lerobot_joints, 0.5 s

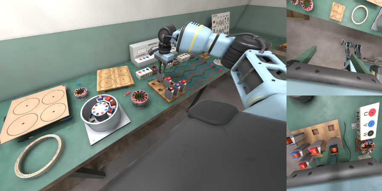R joints 126 61 -95 80 -87 91 -69, 559 -457 107, 0 0 -100, 100 -3 0, 24. L joints 53 127 14 104 138 -114 21, 280 432 434, 0 0 -100, 0 -100 0, 110. Torso joints 363. Base. Head -36 48. Camera 194 -47 463, 54 -39 -74, -59 -81 0
{"right_j1.pos": 126.0, "right_j2.pos": 60.9, "right_j3.pos": -94.8, "right_j4.pos": 80.0, "right_j5.pos": -87.3, "right_j6.pos": 90.9, "right_j7.pos": -69.4, "right_grip.pos": 22, "left_j1.pos": 53.1, "left_j2.pos": 127.4, "left_j3.pos": 14.0, "left_j4.pos": 103.8, "left_j5.pos": 137.5, "left_j6.pos": -113.8, "left_j7.pos": 21.2, "left_grip.pos": 100, "t1.pos": 363.4, "forward.pos": 0.0, "left.pos": 0.0, "turn_left.pos": 0.0, "pan.pos": -36.0, "tilt.pos": 48.0}

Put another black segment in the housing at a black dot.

{"right_j1.pos": 135.3, "right_j2.pos": 57.1, "right_j3.pos": -92.1, "right_j4.pos": 78.6, "right_j5.pos": -83.7, "right_j6.pos": 101.8, "right_j7.pos": -62.3, "right_grip.pos": 0, "left_j1.pos": 53.1, "left_j2.pos": 127.1, "left_j3.pos": 13.7, "left_j4.pos": 104.0, "left_j5.pos": 137.3, "left_j6.pos": -113.7, "left_j7.pos": 21.2, "left_grip.pos": 100, "t1.pos": 364.7, "forward.pos": -0.1, "left.pos": -0.1, "turn_left.pos": 0.0, "pan.pos": -36.0, "tilt.pos": 48.0}
